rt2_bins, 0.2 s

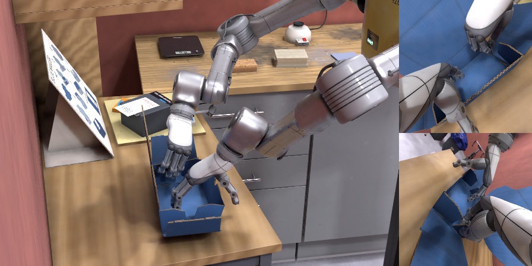R 689 -40 42, 40 -5 -91, 13 99 0, 0, tips 17 43 134, 26 56 135, 7 57 134, -11 57 131. L 629 108 32, -8 2 -100, -97 21 9, 104, tips 8 18 129, 25 -120 130, 7 -128 131, -11 -122 127. Base. Camera 984 1333 911, -23 -85 -47, -96 27 -1

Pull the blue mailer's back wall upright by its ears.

0 128 128 128 128 128 128 255 128 128 128 128 128 128 128 128 128 128 128 128 128 127 148 127 121 142 0 128 124 129 128 129 128 128 136 129 128 130 129 128 128 128
